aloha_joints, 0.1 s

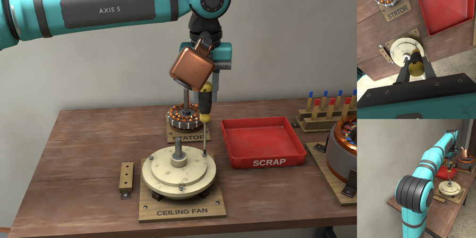R joints -29 10 79 -3 92 107, 670 329 232, 2 -5 -100, 98 20 0, 31. Camera 841 -394 639, -26 80 -53, 95 30 -3
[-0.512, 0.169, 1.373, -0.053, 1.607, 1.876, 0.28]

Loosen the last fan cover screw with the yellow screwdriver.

[-0.509, 0.184, 1.361, -0.043, 1.638, 2.353, 0.20]
